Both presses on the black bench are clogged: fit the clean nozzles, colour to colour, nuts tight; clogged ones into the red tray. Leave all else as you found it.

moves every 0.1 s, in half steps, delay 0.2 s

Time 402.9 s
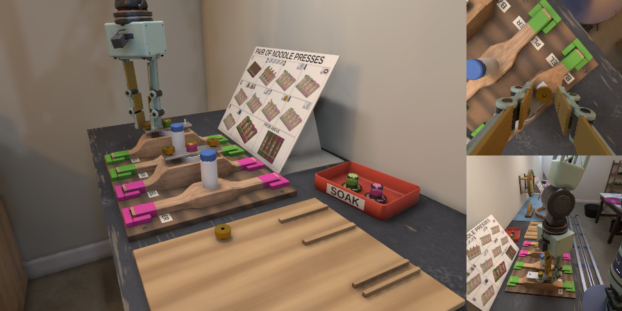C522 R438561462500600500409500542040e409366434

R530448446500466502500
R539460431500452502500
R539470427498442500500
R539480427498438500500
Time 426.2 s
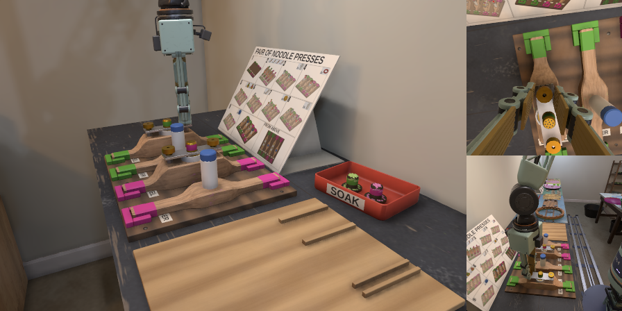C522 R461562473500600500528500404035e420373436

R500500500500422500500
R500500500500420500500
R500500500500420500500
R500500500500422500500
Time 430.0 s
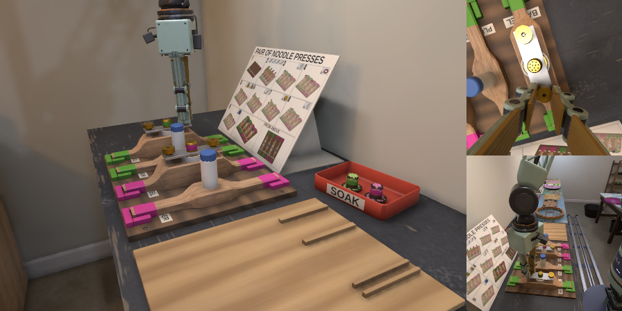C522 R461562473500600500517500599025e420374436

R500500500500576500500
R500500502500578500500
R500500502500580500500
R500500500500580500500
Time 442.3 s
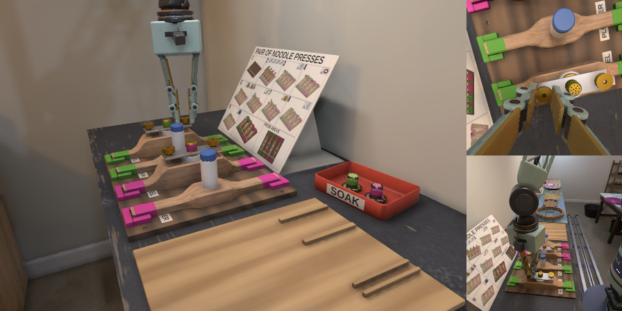C522 R461563473500600500400500507025e420374437

hold
R500498500500502500500
hold
R500500500500480500500
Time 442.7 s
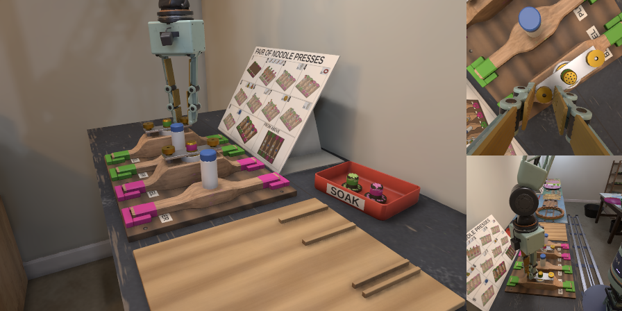C522 R461563473500600500406500533035e420374437

R500502500500454500500
R500500500500436500500
R500500500500426500500
R500500500500424500500
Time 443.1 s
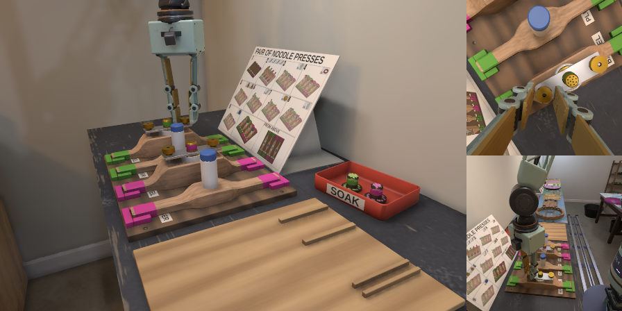C522 R461563473500600500401500510035e420374437

R500500500500424500500
R500500500500422500500
R500500500500422500500
R500500500500424500500
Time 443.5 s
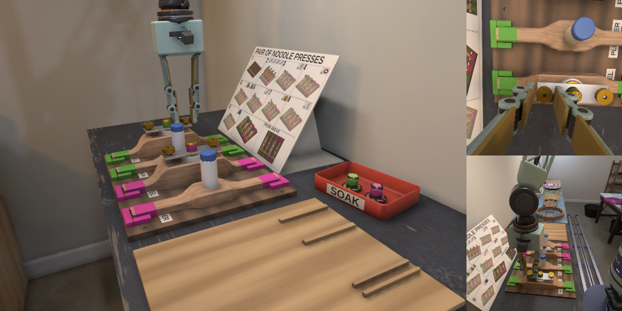C522 R461563473500600500412500453035e420374437

R500500500500422500500
R500500500500422500500
R500500500500424500500
R500500500500424500500
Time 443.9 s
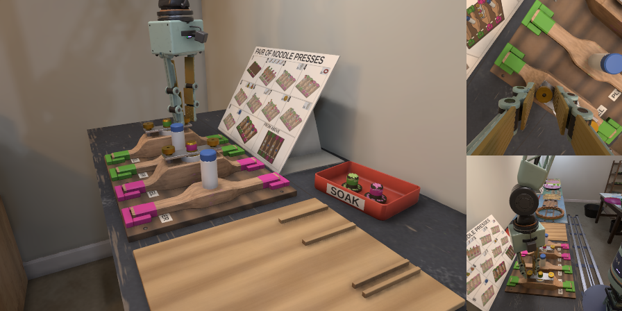C522 R461563473500600500454500411035e420374437

R500500500500422500500
R500500500500422500500
R500500500500424500500
R500500500500424500500
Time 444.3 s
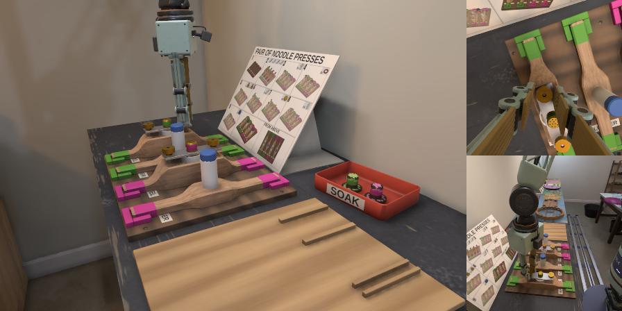C522 R461563473500600500512500401035e420374436

R500500500500422500500
R500500500500424500500
R500500500500424500500
R500500500500422500500
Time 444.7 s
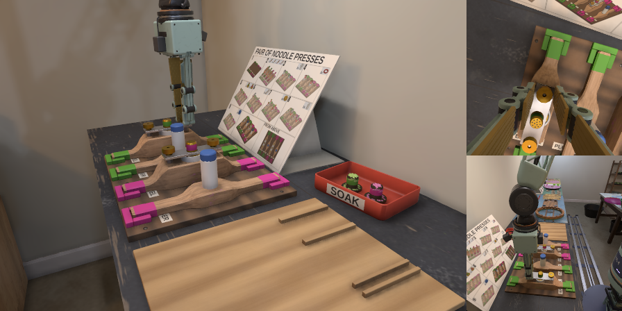C522 R461563473500600500566500425035e420374436

R500500500500422500500
R500500500500424500500
R500500500500424500500
R500500500500424500500
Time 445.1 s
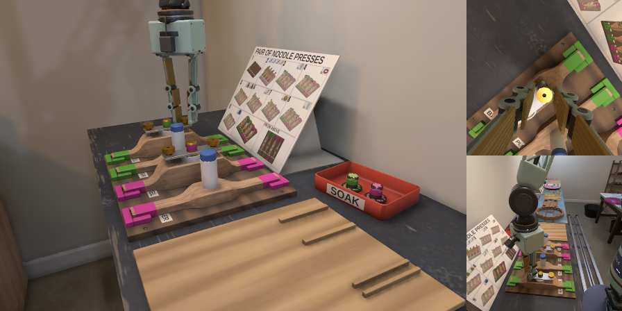C522 R461563473500600500597500476035e420374437

R500500500500428500500
R500500500500434498500
R500500500500454498500
R500500500500480500500
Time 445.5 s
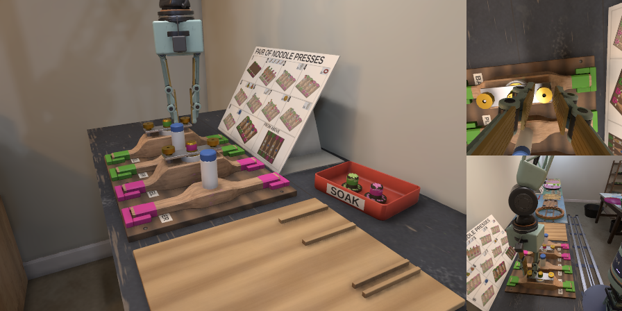C522 R461563473500600500595500532035e420374437

R500500500
R500500500500502500481
hold
hold
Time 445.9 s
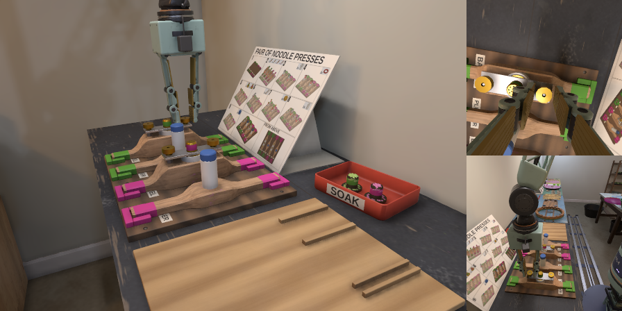C522 R461563473500600500589500546035e420374437

hold
R500500500
hold
hold
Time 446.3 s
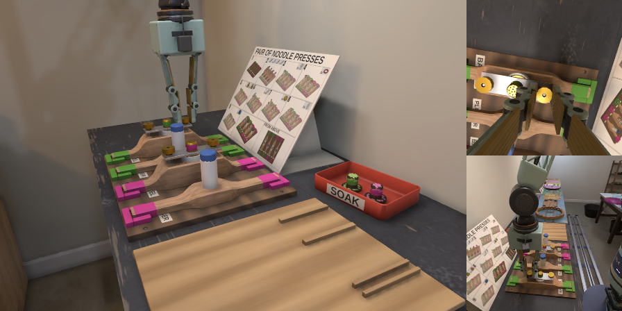C522 R461563473500600500589500545025e420374437

R500500500500524500500
R500500500500552500500
R500500500500566500500
R500500500500572500500
R500500500500576500500
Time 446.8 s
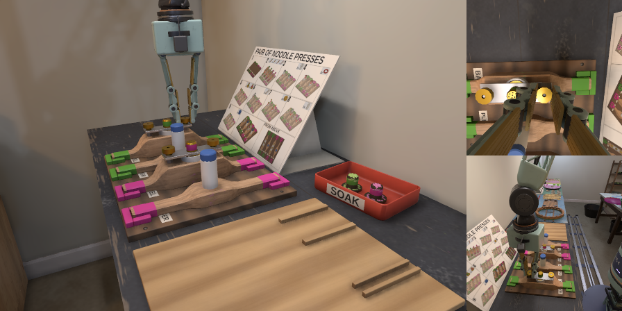C522 R461563473500600500599500514025e420374437

R500500500500576500500
R500500500500576500500
R500500500500576500500
R500500500500576500500
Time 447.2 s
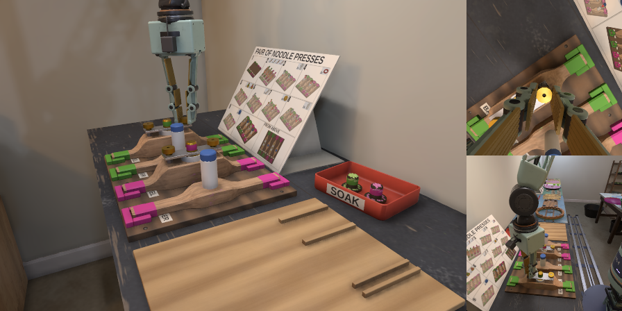C522 R461563473500600500590500456025e420374437

R500500500500576500500
R500500500500576500500
R500500500500576500500
R500500500500576500500
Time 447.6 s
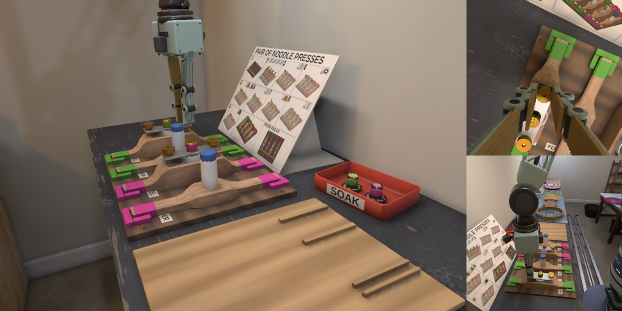C522 R461563473500600500551500414025e420374437

R500500500500576500500
R500500500500576500500
R500500500500576500500
R500500500500576500500
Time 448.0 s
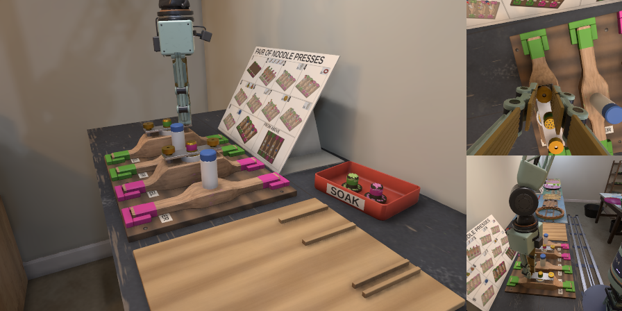C522 R461563473500600500494500400025e420374437

R500500500500576500500
R500500500500576500500
R500500500500576500500
R500500500500576500500
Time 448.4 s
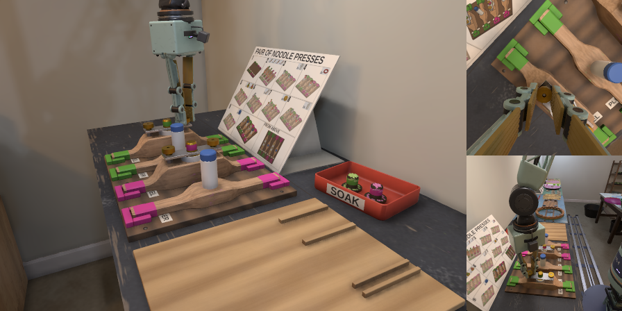C522 R461563473500600500439500421025e420374437

R500500500500574500500
R500500500500576500500
R500500500500576500500
R500500500500568500500
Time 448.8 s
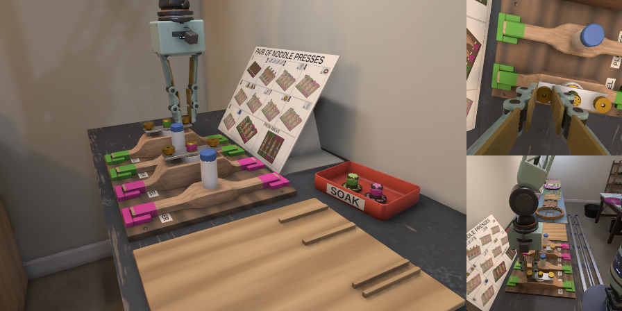C522 R461563473500600500405500468025e420374437

R500500500500560500500
R500500502500554500500
R500500502500550500500
R500500500500542500500
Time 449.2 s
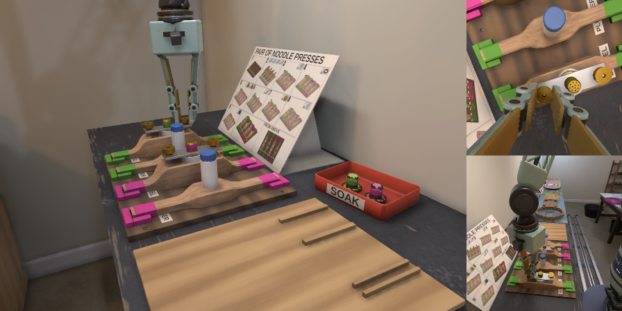C522 R461563473500600500401500514025e420374437

R500500500502536500500
R500500500502534500500
R500500500500532500500
R500500500498520500500
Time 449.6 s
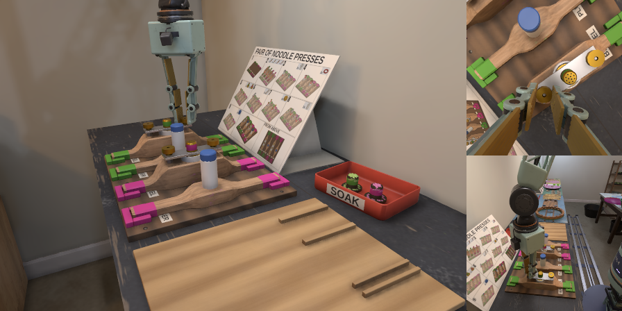C522 R461563473500600501408500539025e420374436

hold
hold
R500500500502502500514
hold
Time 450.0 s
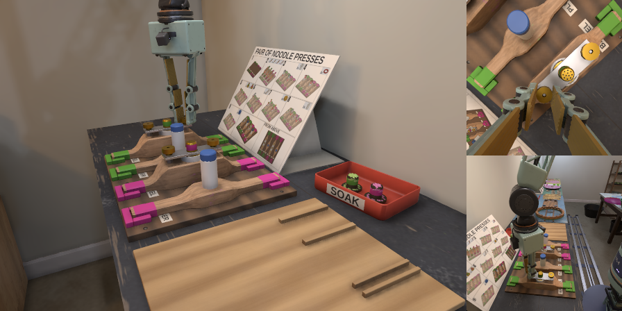C522 R461563473500600500411500546026e420374437

hold
hold
hold
hold
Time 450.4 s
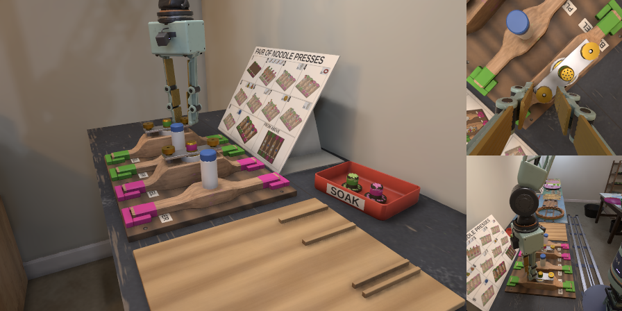C522 R461563473500600500412500547040e420374437

R500476500
R498450500
R492420497
R489408494
R477402489
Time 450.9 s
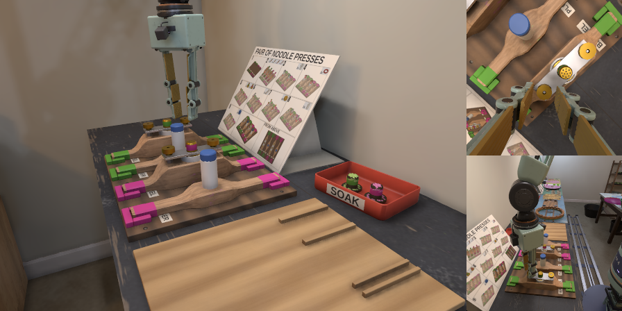C522 R461556472500600501412500547040e414368431

R466408485498500502500
R464428485
R470450485
R483478491
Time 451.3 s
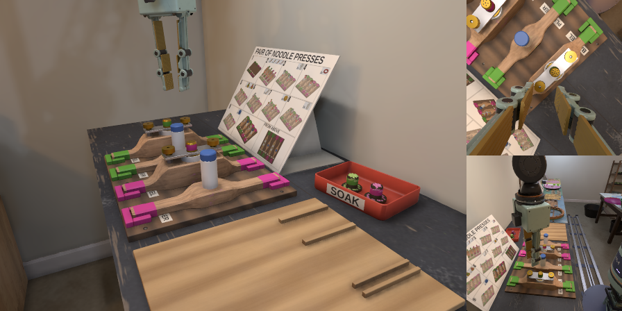C522 R455535470501600501412501547040e400356421

R494494497
hold
hold
hold
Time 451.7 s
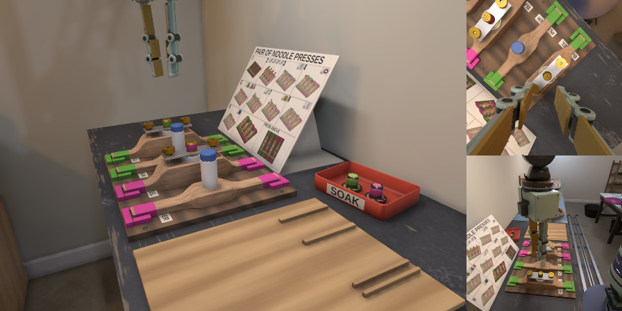C522 R452530468501600500412500547040e397354419

hold
hold
hold
hold
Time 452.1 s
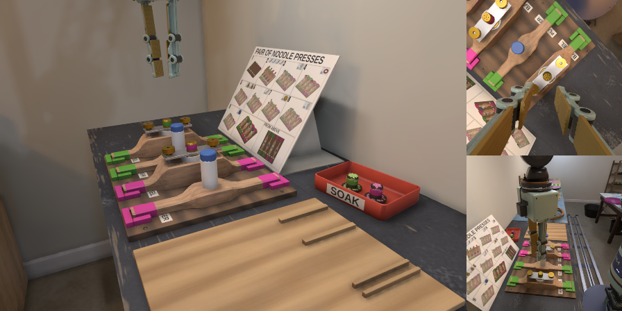C522 R452531468500600500412500547040e397354419

hold
hold
hold
hold
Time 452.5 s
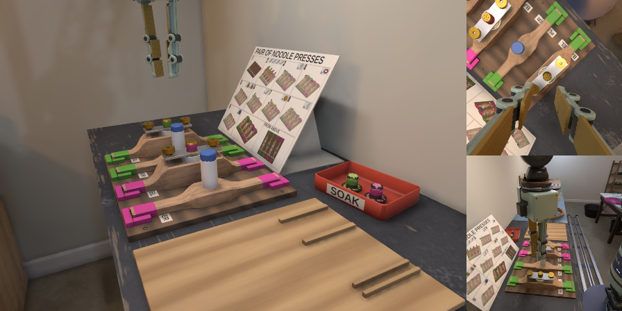C522 R452531468500600500412500547040e397354419

hold
hold
hold
hold
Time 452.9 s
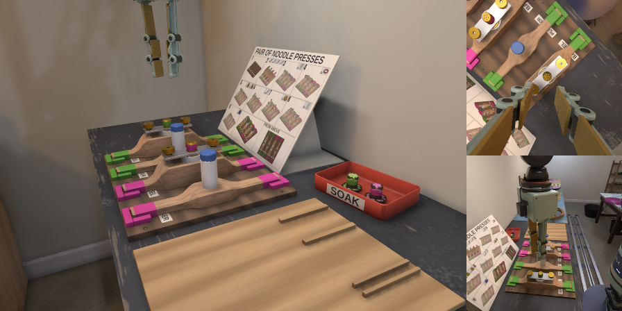C522 R452531468500600500412500547040e397354419

done
